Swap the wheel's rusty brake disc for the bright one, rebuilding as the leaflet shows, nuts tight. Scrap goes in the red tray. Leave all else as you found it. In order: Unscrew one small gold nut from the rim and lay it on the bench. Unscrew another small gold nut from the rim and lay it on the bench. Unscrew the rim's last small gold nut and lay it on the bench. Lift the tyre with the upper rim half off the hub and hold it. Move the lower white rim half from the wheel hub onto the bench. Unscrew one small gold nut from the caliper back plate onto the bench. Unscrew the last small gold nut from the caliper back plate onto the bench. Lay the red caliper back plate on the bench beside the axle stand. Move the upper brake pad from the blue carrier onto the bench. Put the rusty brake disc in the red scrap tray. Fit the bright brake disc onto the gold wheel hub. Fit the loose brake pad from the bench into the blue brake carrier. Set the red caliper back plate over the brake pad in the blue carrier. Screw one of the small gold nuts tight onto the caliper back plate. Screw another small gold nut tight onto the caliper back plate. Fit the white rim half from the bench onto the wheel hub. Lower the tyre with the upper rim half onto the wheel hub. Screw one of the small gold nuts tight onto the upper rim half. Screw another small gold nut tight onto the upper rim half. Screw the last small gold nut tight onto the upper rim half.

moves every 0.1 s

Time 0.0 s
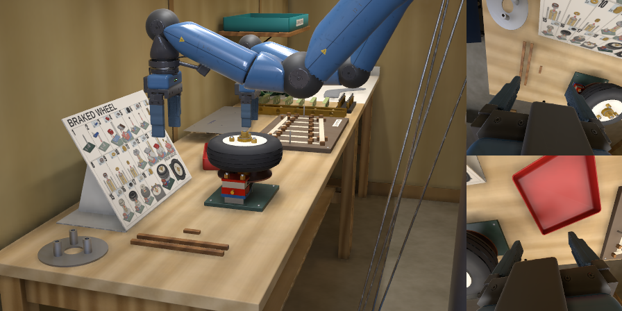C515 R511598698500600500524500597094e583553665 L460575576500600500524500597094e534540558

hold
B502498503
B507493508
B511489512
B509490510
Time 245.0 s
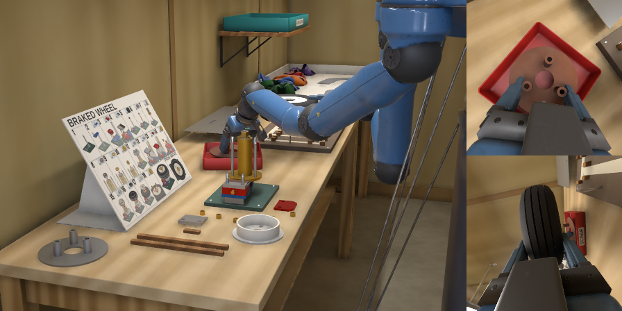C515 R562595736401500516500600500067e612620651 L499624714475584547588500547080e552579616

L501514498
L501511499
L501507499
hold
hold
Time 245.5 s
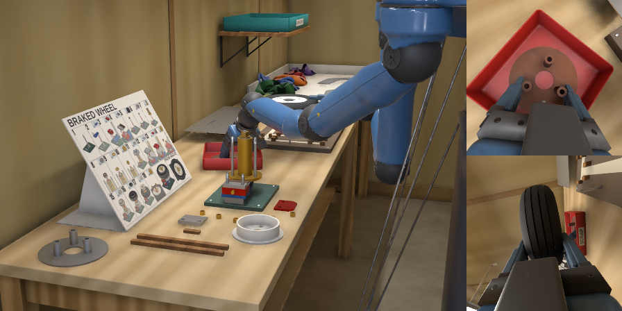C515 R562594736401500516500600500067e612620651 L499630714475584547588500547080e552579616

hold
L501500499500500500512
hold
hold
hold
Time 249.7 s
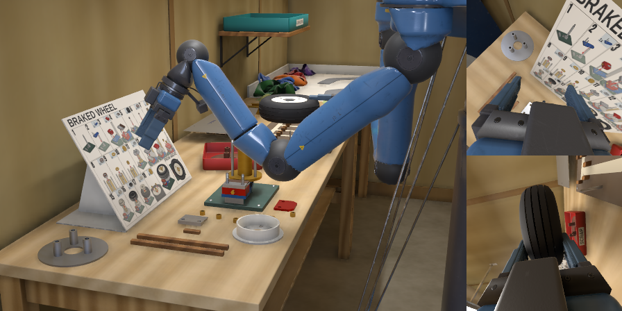C515 R562594735401500516500600500067e612620651 L442584585448584488476500597092e526591572

L472499453500490499500
L471499454500490500500
L470502455500489501500
L471511459500487501500
L473522463500487500500
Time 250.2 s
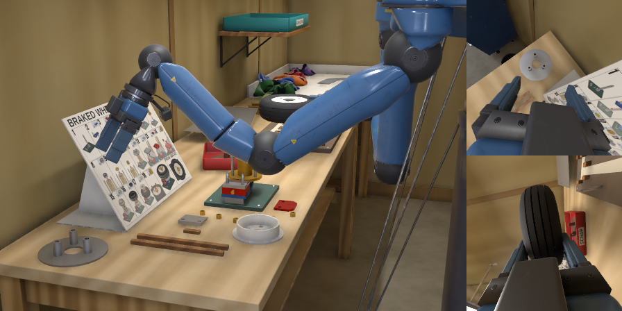C515 R562594735401500516500600500067e612620651 L426586561453585477456500590092e517584562

L479535472500487500500
L486543480500487501500
L493546488500489501500
L497543493500491501500
L499537497500493501500
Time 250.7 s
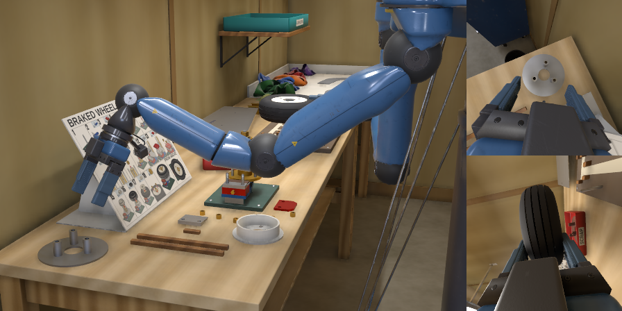C515 R562594735401500516500600500067e612620651 L418608550459585467437500578092e517585559

L500530499500494500500
L501522500500496500500
L501514499500498500500
L501507499500499500500
hold
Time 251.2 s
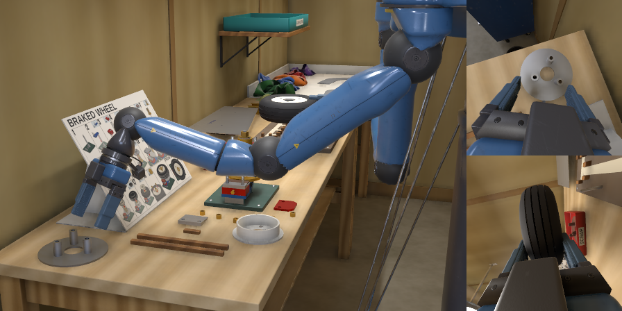C515 R562594735401500516500600500067e612620651 L418619550461585464432500573092e518586559

hold
hold
hold
L497509500
L493519500
L491522497500501500500
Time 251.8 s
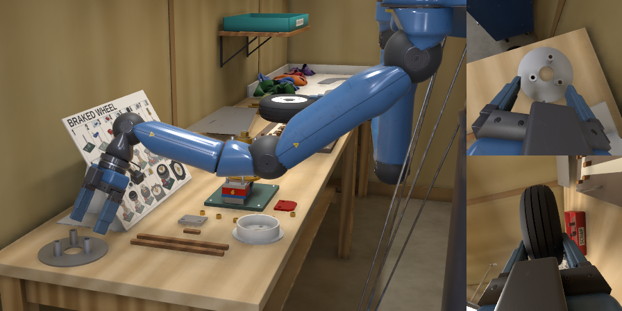C515 R562594735401500516500600500067e612620651 L417623550461585464432500573092e518585559

L490520494
L493517494
L495512495
L498505496
L500501498
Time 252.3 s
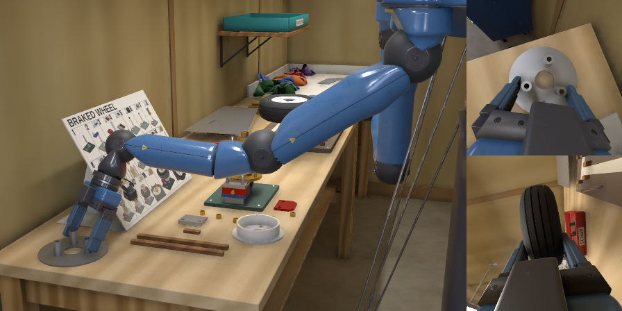C515 R562594735401500516500600500067e612620651 L413631548461585464433500574092e515582558

hold
L501500500500500500460
L501499499500500500460
L501499499500500500460
hold
L500500500500500500460
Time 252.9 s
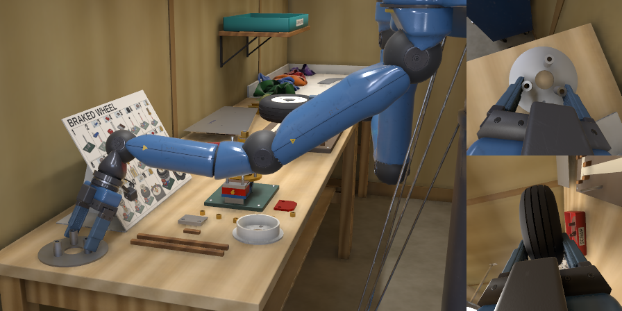C515 R562594735401500516500600500067e612620651 L413631548461585464433500574079e515582558

L500500499500500500490
L500500499500500500490
L500500499500500500490
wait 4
R500496499 L500499499
R500492499e500496502 L500495499e500497500
R500487499e500491502 L500490499e500491500
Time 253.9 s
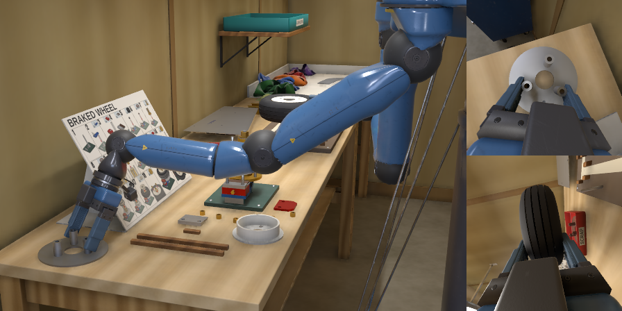C515 R562594736401500516500600500067e612620651 L413631548461585464433500574079e515582558

R501482499e500485501 L500483499e500485500
R502479499e500481500 L501476500e501482500
R503475499e500480501 L502471500e501481501
R502472499e500480502 L502470500e501482500
R501474499e500480502 L501474500e501482500
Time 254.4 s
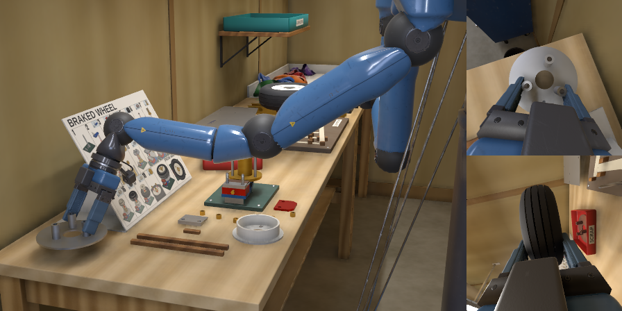C515 R562583736401500516500600500067e612611652 L413620548461585465433500574079e515572558

R501478499e500480501 L501478500e501481500
R501478499e500480500 L501479499e501481500
R501477499e500480501 L501477499e501481500
R502477499e500480500 L501477499e501481500
R502478499e500480500 L501478500e501481500
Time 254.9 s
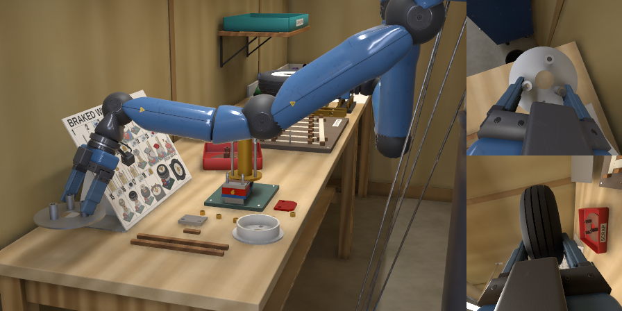C515 R561572736401500516500600500067e612600652 L413609548461585465433500574079e515562558

R502477499e500480501 L501478500e501482500
R501478499e500481501 L501478500e501482500
R501480499e500481500 L501479500e501482500
R501480499e500481500 L502480499e501483500
R502479499e500481500 L502479499e501483500
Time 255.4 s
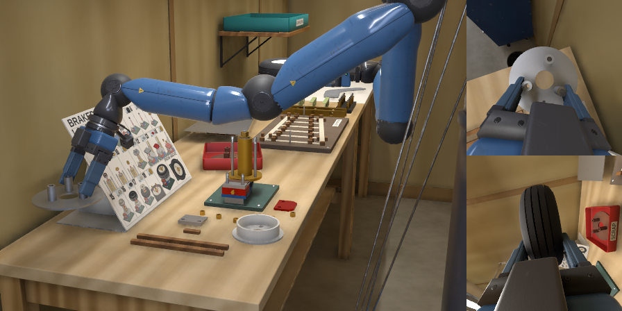C515 R561562736401500516500600500067e612590652 L413599548461585465433500574079e515551558

R502477499e500481501 L501478499e501482500
R502477499e500481501 L501478500e501482500
R501478499e500481500 L501479500e501482500
R501479499e500481500 L502478500e501482500
R502480499e500480500 L502479499e501482500
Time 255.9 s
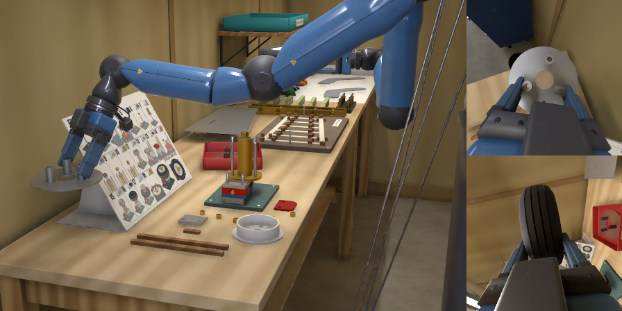C515 R561551736401500516500600500067e612579652 L413588548461585465433500574079e515541558

R502478499e500480500 L501478499e501482500
R502477499e500481500 L501479499e501482500
R502478499e500481501 L501478500e501482500
R502478499e500481500 L502478500e501483500
R501478499e500481500 L502478500e501482500
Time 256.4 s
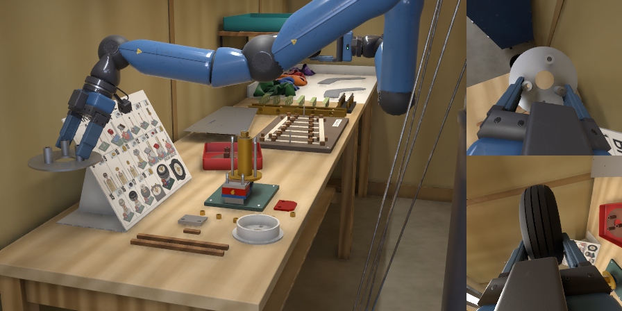C515 R561541736401500516500600500067e612569652 L413578548461585465433500574079e515531558

R501479499e500480500 L502480499e501482500
R502483499e500480498 L501483499e501482500
R502487498e500484498 L501487499e501486500
Re500491498 Le501493500
hold
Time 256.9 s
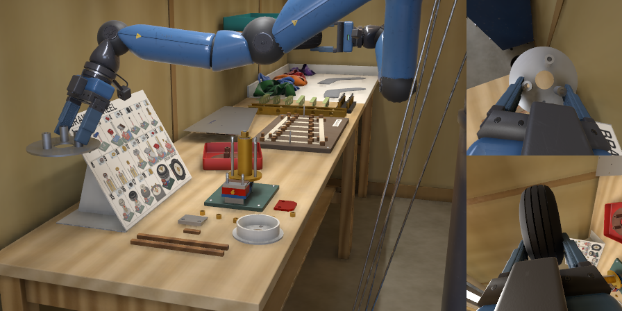C515 R561535735401500516500600500067e612561651 L413572548461585465433500574079e515522558

L502497500499500501500
hold
L501496500500500501500
hold
L509496502500504501500
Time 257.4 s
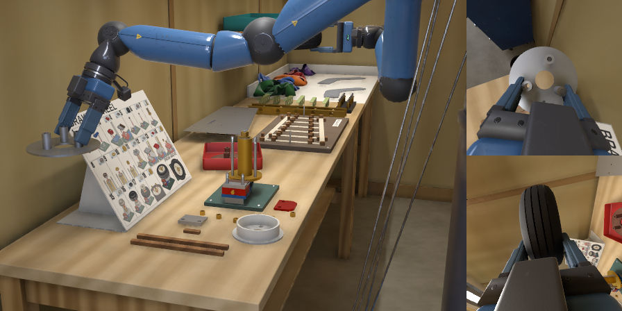C515 R561535735401500516500600500067e612561650 L413572548461585465433500574079e515523558

L519497507500509501500
L529497512499514501500
L535496516499517500500
L541497520500520500500
L544497524500521501500
